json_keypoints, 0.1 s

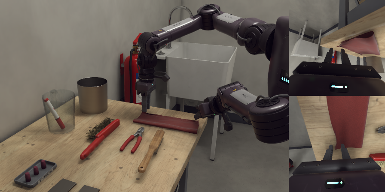R 378 -530 33, 4 5 -100, 69 73 6, 26. L 206 -368 33, 2 -76 -65, 100 1 2, 26. Camera 860 586 582, -36 -85 -38, -92 39 1
{"right": {"points": [373.3, -535.1, 153.0, 362.5, -546.5, 31.8, 394.2, -512.9, 34.7]}, "left": {"points": [203.8, -276.8, 111.8, 228.9, -367.5, 33.8, 183.4, -367.8, 32.9]}}

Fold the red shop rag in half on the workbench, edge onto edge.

{"right": {"points": [375.3, -538.0, 137.8, 363.9, -550.4, 16.8, 395.6, -516.8, 19.2]}, "left": {"points": [202.1, -277.3, 97.8, 227.9, -368.0, 20.1, 182.4, -368.4, 18.9]}}
